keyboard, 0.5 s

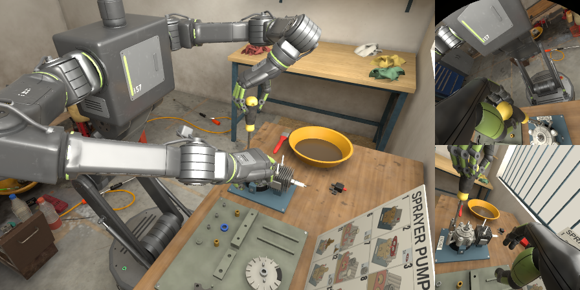R 73 458 477, 18 94 30, 85 -30 43, 45, tips 15 17 124, 24 77 125, 7 77 125, -10 40 66, -21 39 60. L 86 373 678, 0 100 -1, 99 0 -11, 24, tips 17 -27 124, 23 -66 125, 4 -65 125, -13 -60 121, -28 -61 110. Base. Camera 1476, -1 60 80, 100 2 0

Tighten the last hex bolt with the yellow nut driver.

R> d9 r6 w57 i24 q2 j18 z3 thumb 0 -1 0 index 0 2 0 L> i1 q15 z7 thumb 4 41 16 index 2 -28 9 middle -1 -20 7 ring 0 -5 0 little 0 -5 0
